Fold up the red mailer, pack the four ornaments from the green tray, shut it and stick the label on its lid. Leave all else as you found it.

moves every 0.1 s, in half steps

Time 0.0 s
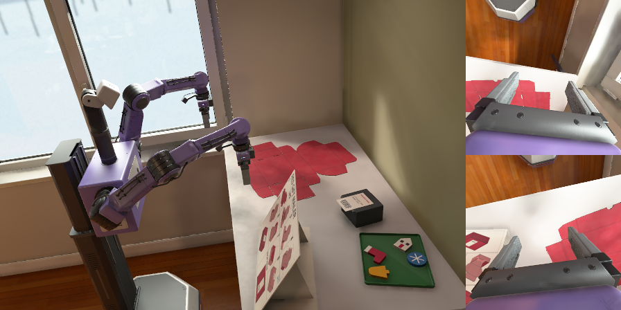C529 R482717592500600500493500600094e418662537 L438703702500600500493500600094e378637644

hold
L499504498
L498516497497498507500e502498510
L491540491495496513500e504496527
L485570481490492524500e507494551
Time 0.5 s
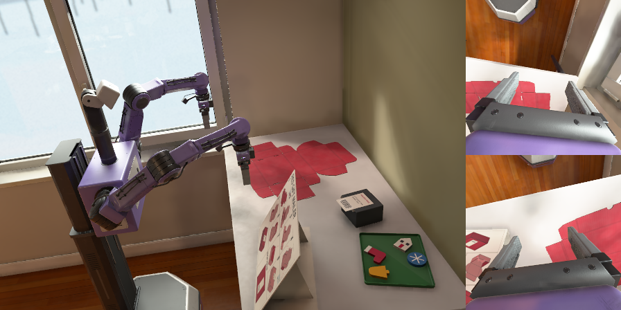C529 R482717592500600500493500600094e418662537 L438704701498600499492501600094e378637646

L478596469489492532500e509494572
L473614455489492540500e509496594
L474622438493496542500e508502612
L478618423495500538500e506508627
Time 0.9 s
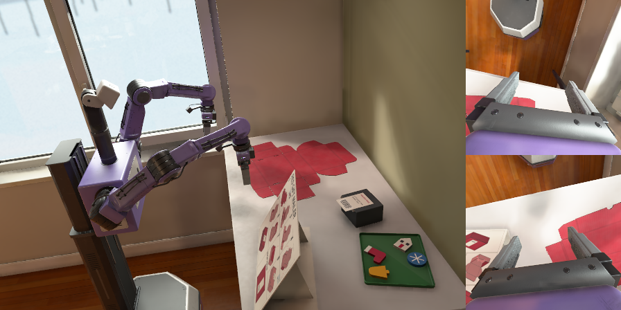C529 R482717592500600500493500600094e418662537 L434720696480598493487504599094e379637658

L487606409498506528500e502518638
L502584401500508514500e498526643
L517558395503510498500e492536645
L534530395505508482500e486544640
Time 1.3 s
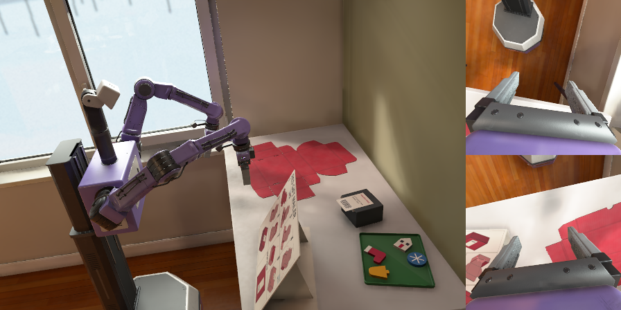C529 R482717592500600500493500600094e418662537 L433735682467594494490503599094e380640678

L548502401503506469500e481550630
L556478409498500460500e477554617
L559462424495496455500e475552600
L555454439492492457500e477546582
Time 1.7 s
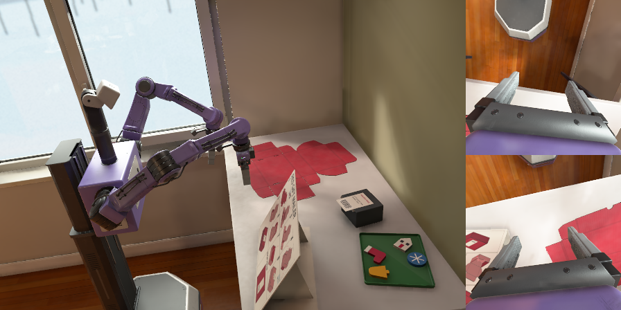C529 R482717592500600500493500600094e418662537 L441734668483598495493504600094e377647696

L545454456492492464500e480538563
L531464471494492475500e487528541
L517478483497496485500e492516523
hold
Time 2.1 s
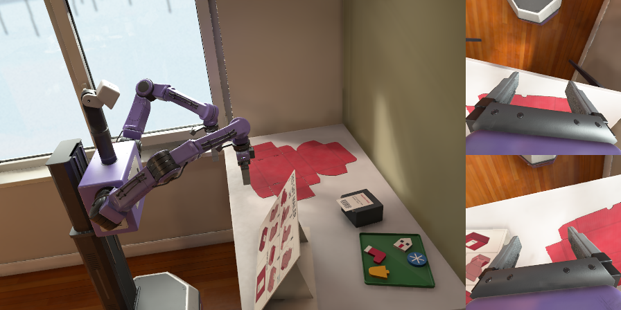C529 R482717592500600500493500600094e418662537 L446728662500600492490508599094e375652704

hold
L500500500
hold
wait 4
R503502500499504498500
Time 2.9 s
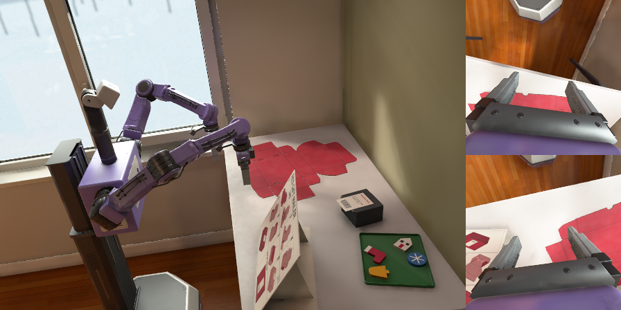C529 R482717592500600500493500600094e418662537 L447728662501600492490508599094e374652705

R506504501498508494500
R510508500496512491500
R516510501495516486500
R520512501495520482500
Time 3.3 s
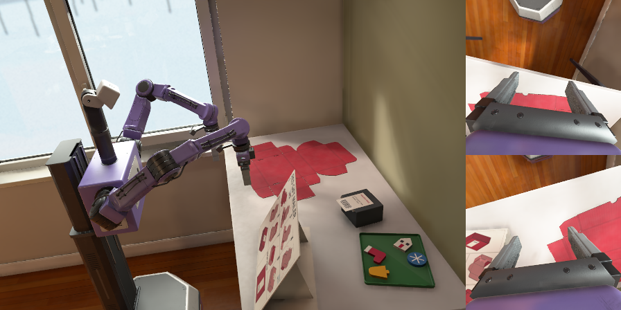C529 R484718592505600498499502600094e418662537 L447728662501600492490508599094e374652705

R522514504496526476500
R526516506496528473500
R530518511498532470500
R533518516502534464500
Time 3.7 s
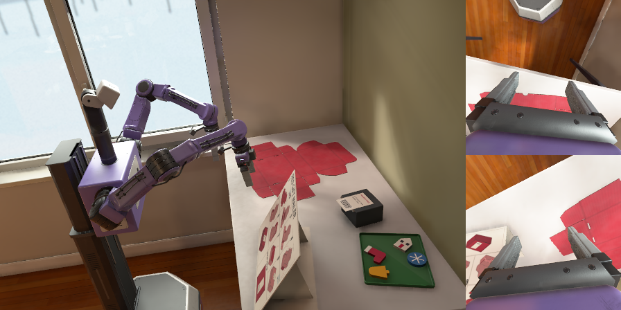C529 R487721593518598494514503599094e418661537 L447728662501600492490508599094e374652705

R535518519505538462500
R534516525510538459500
R533514533516538457500
R530512543523538457500
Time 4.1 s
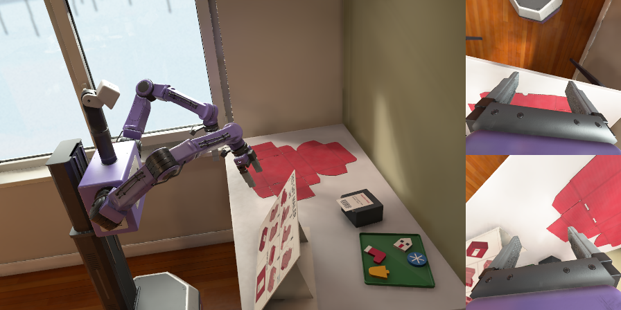C529 R493723597537593493533494594094e417661538 L447728662501600492490508599094e374652705

R526512550531536457500e492490503
R520510559539534458500e492490503
R510510566546530461500e492488503
R501510575554526465500e491490501
